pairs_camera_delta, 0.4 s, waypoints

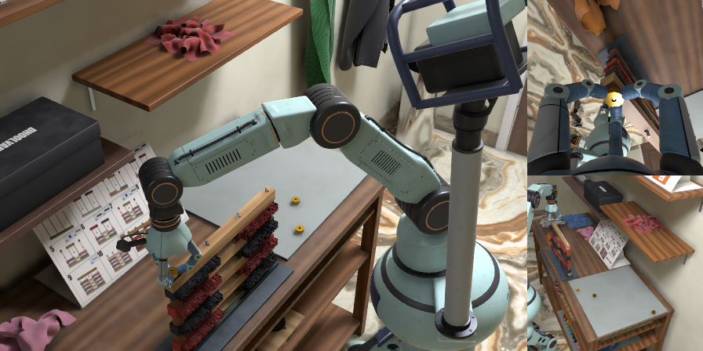R -192 212 1373, 1 79 61, 18 -60 78, 17, tips 0 -18 131, 14 8 131, -13 9 132. Base. Camera 1289, -1 -79 -61

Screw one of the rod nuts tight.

position x=+0 y=+0 z=+0 rotation rx=+0.0 ry=+0.5 rz=+0.3 grip=+7 thumb thumb_x=+0 thumb_y=-5 thumb_z=+0 index index_x=+4 index_y=+2 index_z=+1 middle middle_x=-4 middle_y=+2 middle_z=+0 | base forward=+0 left=+0 turn_left=+0.0
